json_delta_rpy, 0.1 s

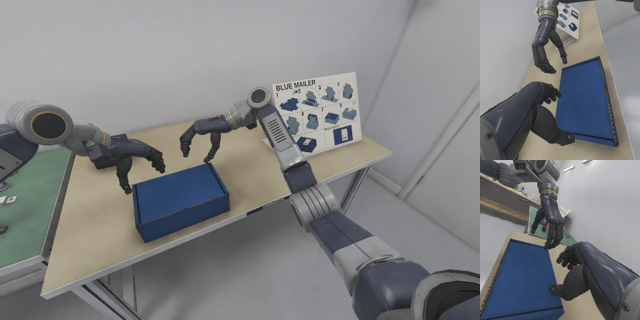R 596 -16 1009, -11 43 -90, 24 88 40, 45, tips 15 17 125, 21 77 126, 4 77 126, -12 77 122, -27 79 109. L 540 123 1003, 0 -1 -100, -64 76 -1, 80, tips 15 1 124, 21 -94 125, 4 -94 125, -13 -95 122, -27 -96 107. Base. Camera 111 -17 1364, 76 -20 -62, -26 -97 0

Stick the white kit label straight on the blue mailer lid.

{"right": {"position": {"x": 1.6, "y": -0.9, "z": -0.9}, "rotation": {"roll": 0.1, "pitch": 0.2, "yaw": 0.0}}, "left": {"position": {"x": 1.6, "y": -0.9, "z": -0.7}, "rotation": {"roll": 0.1, "pitch": 0.2, "yaw": 0.0}}, "base": {"forward": 0.8, "left": -0.6, "turn_left": 0.0}}
